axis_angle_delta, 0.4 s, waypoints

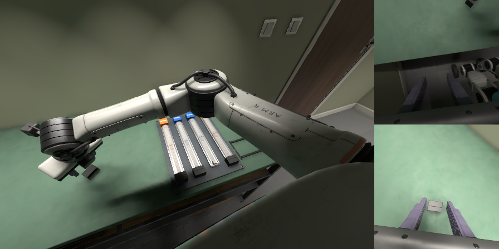R 491 204 70, 38 32 -87, 65 -76 0, 53. L 265 400 153, 0 0 -100, -9 -100 0, 53. Base. Head -24 46. Camera 143 -33 498, 63 -29 -72, -41 -91 0

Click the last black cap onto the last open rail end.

right position: -0.1 0.1 -4.4; rotation: -0.08 -0.92 0.37 0.1
left position: 0.0 0.0 0.0
base: 0.0 0.0 0.0
head: 0.1 0.0
